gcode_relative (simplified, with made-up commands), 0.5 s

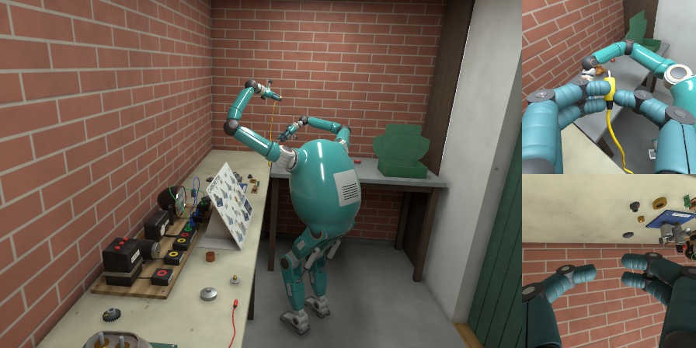R 534 -120 241, 28 76 -59, -92 38 5, 26, tips 0 -22 129, 12 21 130, -12 21 130. L 363 39 552, 1 -94 -34, -97 6 -21, 4, tips 0 13 130, 12 -6 129, -12 -10 131. Base. Camera -1283 1439 752, 75 -58 -31, -60 -80 4

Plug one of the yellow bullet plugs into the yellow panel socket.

T2 G91 G1 X0.3 Y-0.1 Z-0.3 A0.0 B0.0 C0.0 S0.7
M100 (base) -37.2 43.5 1.0
